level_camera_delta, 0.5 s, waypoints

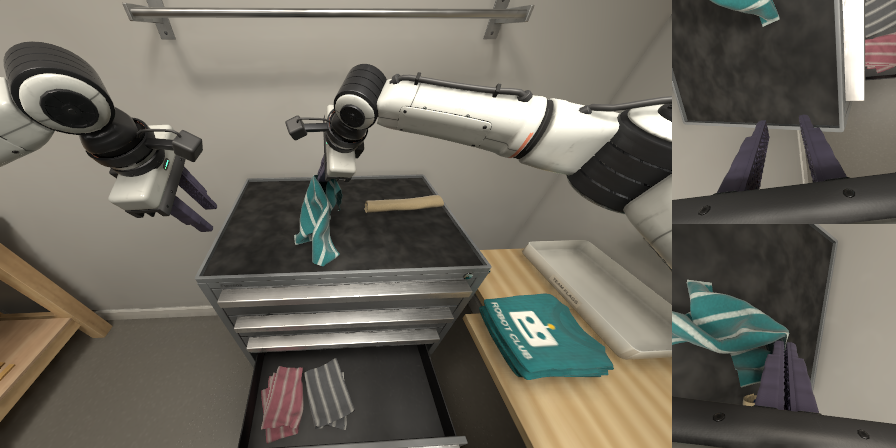R -31 261 499, -25 76 60, -4 -63 78, 2. L -259 275 354, 1 91 42, 6 42 -91, 39. Base. Head -3 40. Camera 1381, 0 64 77, 100 0 0

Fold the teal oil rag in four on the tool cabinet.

R496532531499500500501 L500500500
